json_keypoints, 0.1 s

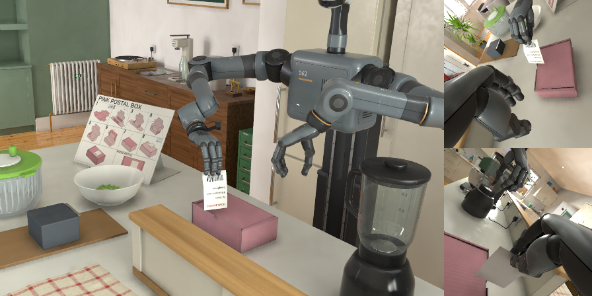R 550 -36 1116, 15 43 -89, 32 83 45, 0, tips 17 43 122, 24 55 124, 6 57 124, -13 54 120. L 508 229 1190, -4 7 -100, -54 84 8, 35, tips 17 -21 124, 26 -73 125, 6 -73 125, -15 -73 121. Base. Camera 1497 1010 1644, -65 -70 -31, -74 67 4
{"right": {"points": [532.6, -87.2, 1223.0, 547.3, -44.4, 1111.4, 553.6, -27.7, 1120.4], "thumb": [16.8, 43.3, 122.4], "index": [24.2, 54.8, 124.2], "middle": [5.6, 56.9, 123.8], "ring": [-13.2, 54.2, 119.8]}, "left": {"points": [512.5, 220.7, 1309.4, 492.9, 252.2, 1192.0, 522.6, 206.1, 1187.5], "thumb": [16.7, -21.4, 123.7], "index": [25.9, -72.7, 125.2], "middle": [5.6, -73.0, 124.9], "ring": [-14.9, -72.5, 121.4]}, "base": [0.0, 0.0, 0.000]}

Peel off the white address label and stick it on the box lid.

{"right": {"points": [512.3, -67.6, 1219.1, 521.9, -19.7, 1109.1, 525.5, -2.5, 1118.7], "thumb": [18.1, 51.1, 119.7], "index": [23.3, 46.4, 120.9], "middle": [5.6, 53.2, 122.0], "ring": [-13.4, 54.0, 119.7]}, "left": {"points": [512.9, 221.2, 1309.5, 493.2, 252.8, 1192.1, 523.1, 206.5, 1187.7], "thumb": [16.8, -21.4, 123.7], "index": [26.0, -73.3, 125.2], "middle": [5.6, -73.5, 124.6], "ring": [-14.7, -72.6, 121.4]}}
